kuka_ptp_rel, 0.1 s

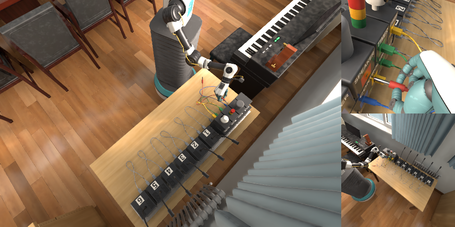R joints 37 8 74 -36 -97 107, 563 -422 112, 38 -15 -91, -37 -93 0, 2, tips 18 34 106, 19 57 108, 7 45 63, -10 43 56, -22 42 51. Torso joints 325. Base. Camera 454 -1048 1199, -16 31 -94, 89 45 0

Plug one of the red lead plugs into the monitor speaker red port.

PTP_REL {A1 0.22, A2 -0.01, A3 -0.31, A4 -0.02, A5 0.08, A6 0.02}
GRIP(0.4)
